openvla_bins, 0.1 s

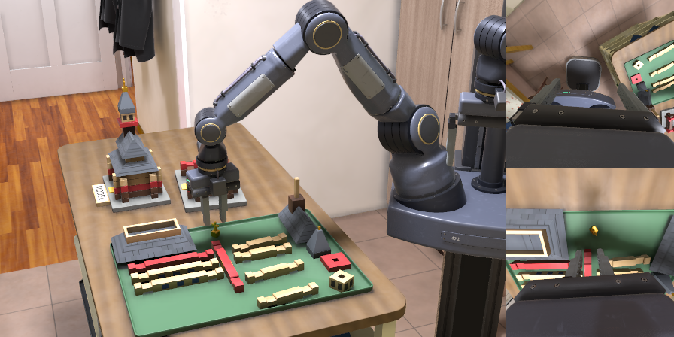R -86 112 1588, 2 91 42, 92 -18 34, 28. L 417 -13 1254, 2 91 42, -97 -9 23, 110. Base. Camera 838, -1 -91 -42

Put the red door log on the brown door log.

129 134 129 129 130 129 65 128 128 128 128 128 128 255 128 128 128
